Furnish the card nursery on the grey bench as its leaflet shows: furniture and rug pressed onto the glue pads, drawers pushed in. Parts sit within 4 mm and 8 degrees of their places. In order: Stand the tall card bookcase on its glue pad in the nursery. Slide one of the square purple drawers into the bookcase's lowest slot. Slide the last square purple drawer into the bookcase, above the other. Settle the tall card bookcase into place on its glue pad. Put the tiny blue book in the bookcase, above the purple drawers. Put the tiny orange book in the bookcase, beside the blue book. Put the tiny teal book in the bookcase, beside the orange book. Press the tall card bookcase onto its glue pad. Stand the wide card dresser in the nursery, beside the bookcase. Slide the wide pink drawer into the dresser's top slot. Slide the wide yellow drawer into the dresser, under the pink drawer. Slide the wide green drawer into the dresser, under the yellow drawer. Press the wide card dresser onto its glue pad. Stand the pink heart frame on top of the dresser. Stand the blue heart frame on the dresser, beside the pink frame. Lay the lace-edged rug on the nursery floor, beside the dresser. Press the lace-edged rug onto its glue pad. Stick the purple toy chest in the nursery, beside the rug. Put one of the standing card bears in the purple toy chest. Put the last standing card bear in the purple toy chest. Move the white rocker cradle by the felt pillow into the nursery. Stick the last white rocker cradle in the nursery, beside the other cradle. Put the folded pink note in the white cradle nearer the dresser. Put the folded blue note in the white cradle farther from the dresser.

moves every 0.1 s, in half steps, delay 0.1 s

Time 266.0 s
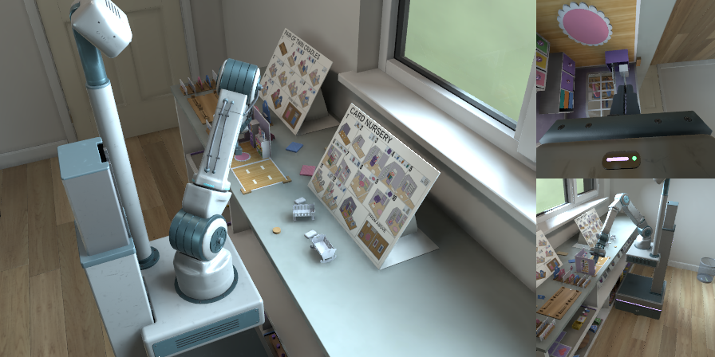C536 R454735649472564572407500463002e478637543

R502524501503500499500
R500520500
R500516500
hold
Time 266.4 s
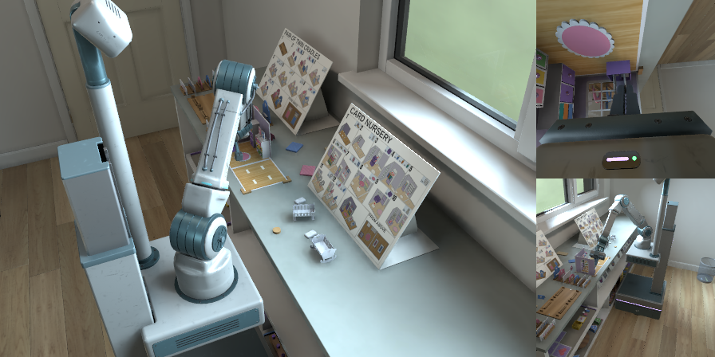C536 R454739649472563573407501463002e476638546

hold
R501502498498500499510
R501502498498500499507
hold
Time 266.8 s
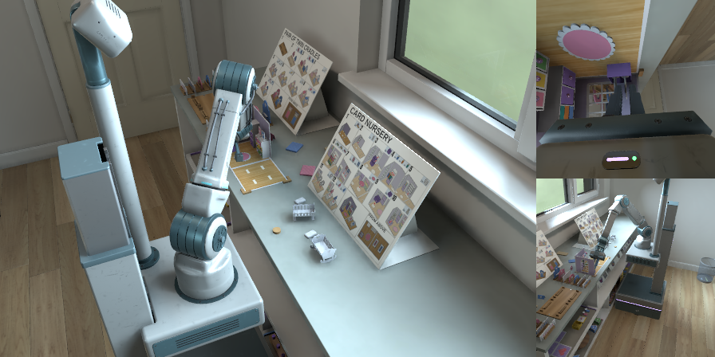C536 R454740649472563572407501463008e476638546

hold
R499496502
R500482500
R498468499
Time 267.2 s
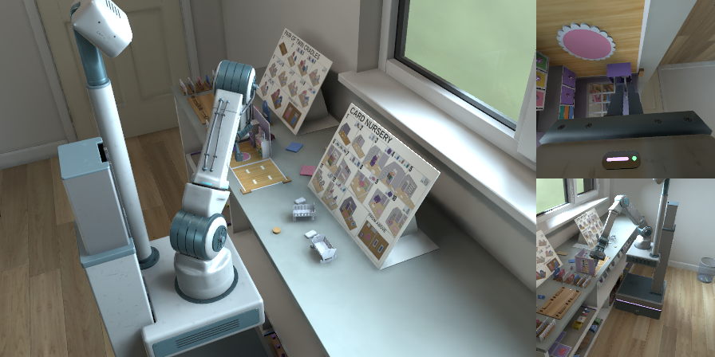C536 R454738649472563572407501463008e476638545

R501458498
R500460500
R500474500
R500490500
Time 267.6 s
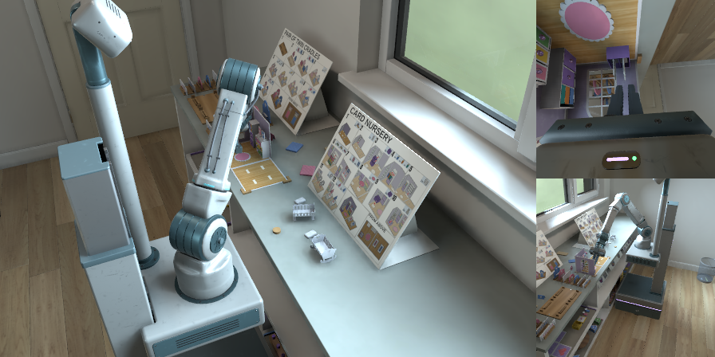C536 R454731649472563572407501463008e479635541

hold
hold
R512500479499498502500
R527500453497496501500
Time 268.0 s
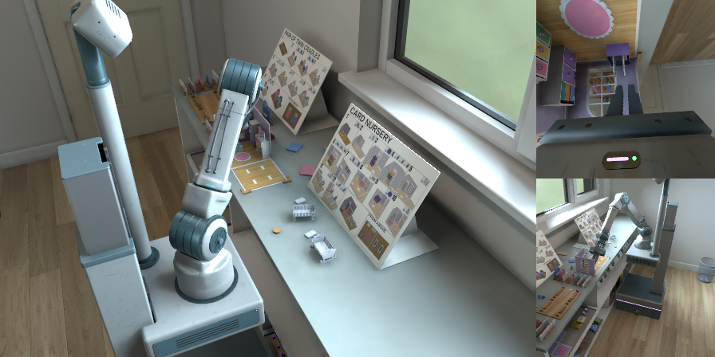C536 R455731648472564572407501463008e481635540

R546498429495492497500
R551498416491486496540
R552502412487478494540
R550504413482472491540
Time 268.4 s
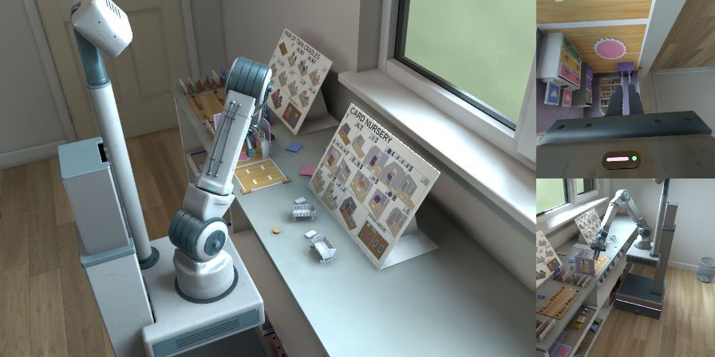C536 R466730631467568565411501454040e485630528

R545506417478470489514
R543504421479470488500
R543504426480468486500
R542504429481468484500
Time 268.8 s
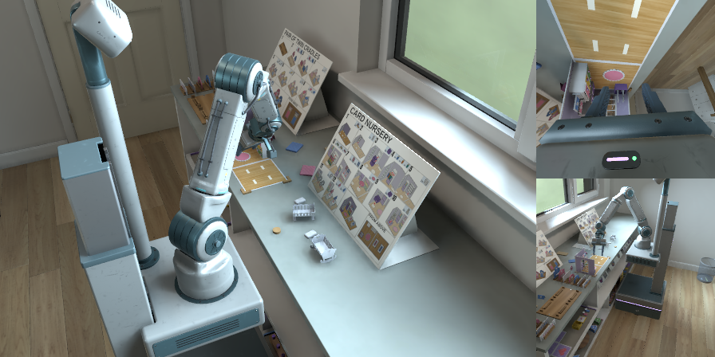C536 R475731614461580546424501435054e480625524

R543504432481468484500
R542502434484468483500
R541502435485468481500
R541502435486468480500
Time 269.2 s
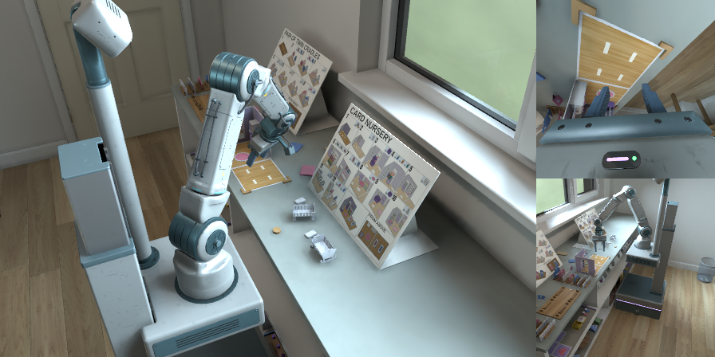C536 R484732599464589527441501419054e478623521

R541502435486466480500
R543502434487466480500
R543502434490468479500
R544502433491468478500
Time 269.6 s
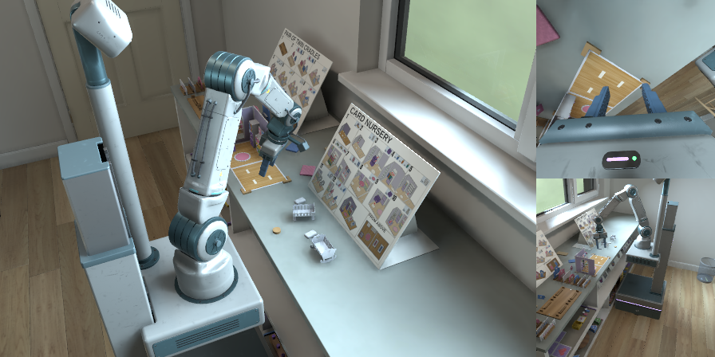C536 R494733585474596512463501407054e476621518

R547500432491468478500
R551500429494470477500
R553500424495470478500
R557500417495470478500
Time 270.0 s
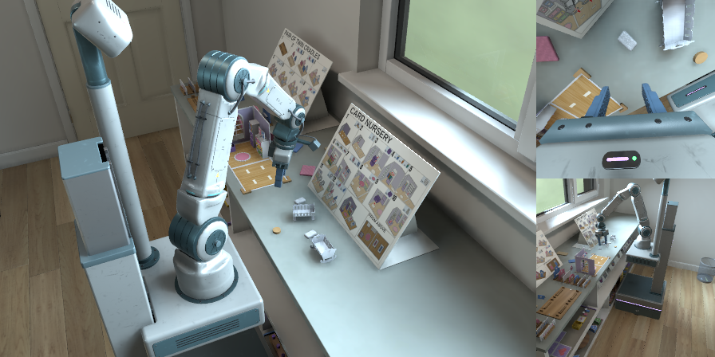C536 R504733569489599503485501401054e473619511

R560502414497476483500
R558500415499484488500
R549500428499490493500
R534500450498494495500
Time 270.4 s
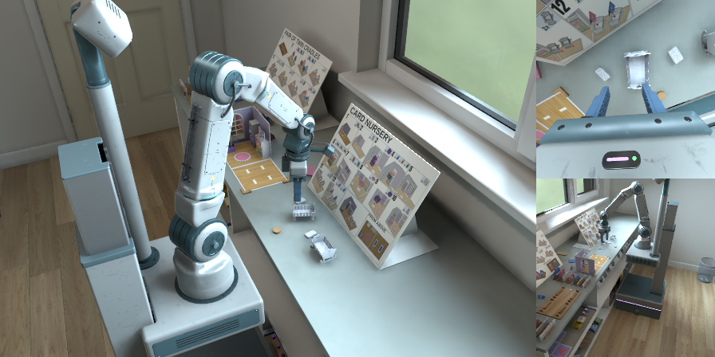C536 R517733552498600501499501400054e471616504

R518500473
hold
hold
R500500500
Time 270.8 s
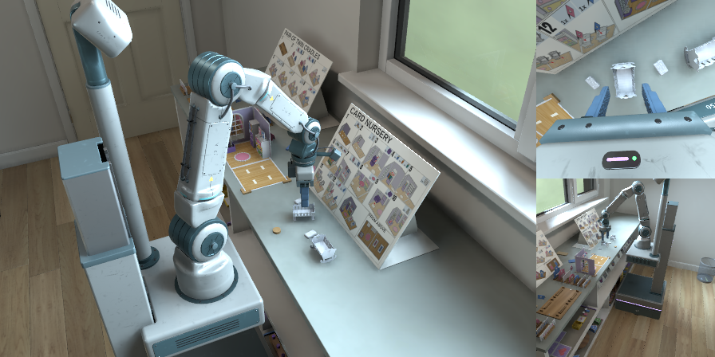C536 R519733548500600500500500400054e471616503

R500502500
R499514502
R497530505500502500500
R498538504
R499540502
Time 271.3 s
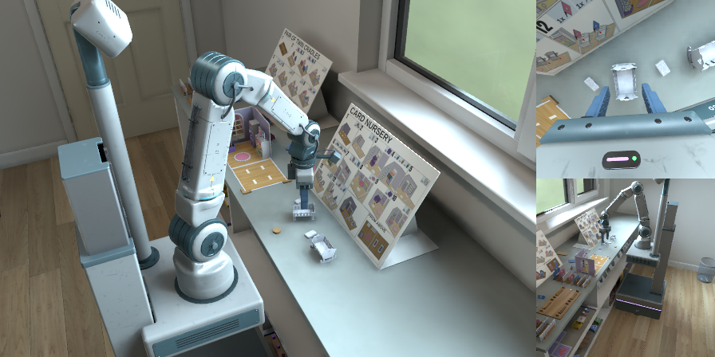C536 R519737549500600500499500400054e474617506

R500534500
R500524500
R500512500
hold
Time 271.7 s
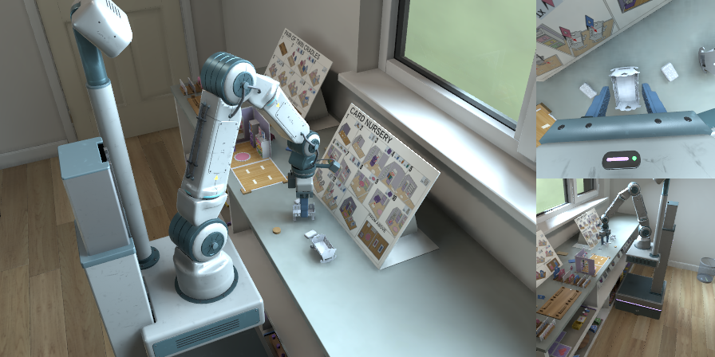C536 R519744549500600500499500400054e477619508

hold
R501500498500500500482
hold
R500500500
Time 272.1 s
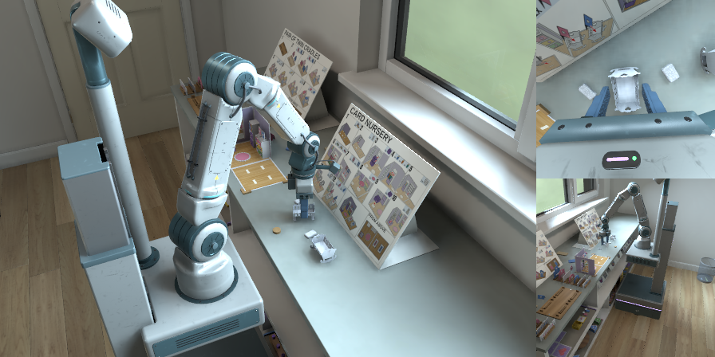C536 R519744549500600500499500400041e477619509

hold
hold
hold
R498478504
R492458512
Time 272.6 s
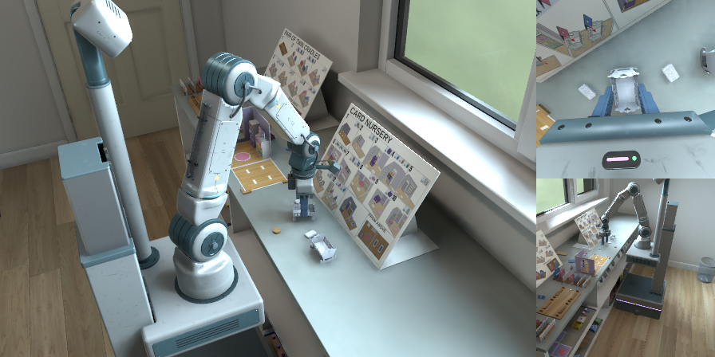C536 R519742549500600500499500400040e476618508

R476460539500498500500
R460474572500494500500
R452486588500490500500
R450494591500486500500
